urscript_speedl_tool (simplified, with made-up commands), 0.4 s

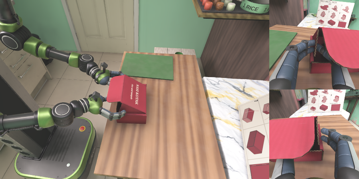R -58 567 393, 97 22 -2, -2 0 -100, 35, tips 0 -26 145, 12 27 146, -12 26 146. L -47 567 551, 98 19 -12, -12 -1 -99, 0, tips 0 10 143, 12 -4 143, -12 -6 145. Base. Camera 663, -1 75 66, 100 1 0

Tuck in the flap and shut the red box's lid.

right: speedl(in_tool([0.016, 0.007, -0.069, 0.11, 0.16, -0.02]), a=5)
right: rq_move(186)
right: set_thumb([0.000, 0.000, 0.000])
right: set_index([0.000, 0.000, 0.000])
right: set_middle([0.000, 0.000, 0.000])
left: speedl(in_tool([0.000, 0.000, 0.000, 0.00, 0.00, 0.00]), a=5)
left: rq_move(255)
left: set_thumb([0.000, 0.000, 0.000])
left: set_index([0.000, 0.000, 0.000])
left: set_middle([0.000, 0.000, 0.000])
set_base([0.000, 0.000, 0.000])
